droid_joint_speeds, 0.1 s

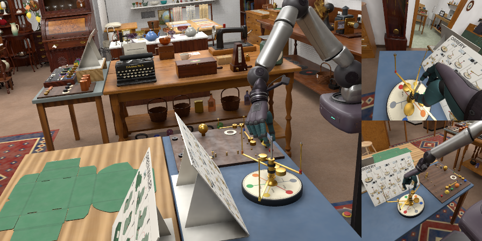R joints 16 37 46 104 26 27 -52, 462 290 189, -26 23 -94, 57 82 5, 23, tips 15 20 124, 16 73 125, 6 43 74, -10 40 66, -21 39 59. Torso joints 668. Base. Camera 773 1422 736, -1 -93 -36, -99 5 -9

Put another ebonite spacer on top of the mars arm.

[0.37, -0.24, -0.09, -0.01, 0.09, 0.19, 0.11, 0.76, 0.000, 0.000, 0.000, 0.000, 0.000, 0.000, 0.000, 0.000, 0.000, 0.000, 0.000, 0.000, 0.000, 0.000, 0.000, 0.000, 0.000, 0.000, 0.00]
